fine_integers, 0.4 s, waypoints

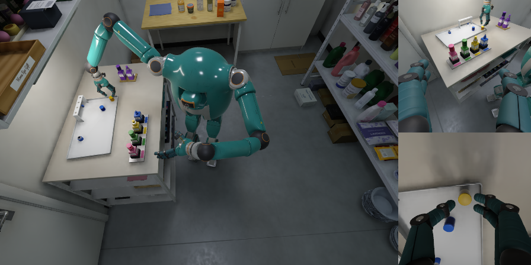R 137 -651 913, 1 0 -100, -37 93 0, 34, tips 0 -26 145, 12 25 146, -12 24 147. L 458 -6 1097, -16 -87 -47, -97 22 -8, 126, tips 0 75 145, 12 -74 147, -12 -74 147. Base. Camera 793 305 1874, -48 -21 -85, -32 95 -5
13737,-65123,91297,-5959,30781,-35,3382,0,-2616,14524,1151,2518,14626,-1152,2435,14659,45843,-616,109749,13227,-17423,8869,12610,0,7506,14519,1151,-7403,14656,-1152,-7403,14656,0,0,0

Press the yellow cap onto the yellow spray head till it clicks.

13985,-65154,89901,-5980,30797,-46,3415,0,-2626,14521,1151,2532,14622,-1151,2390,14669,45897,-676,109732,13353,-17381,8862,12610,0,7507,14516,1151,-7403,14656,-1152,-7403,14656,-12,-26,-8
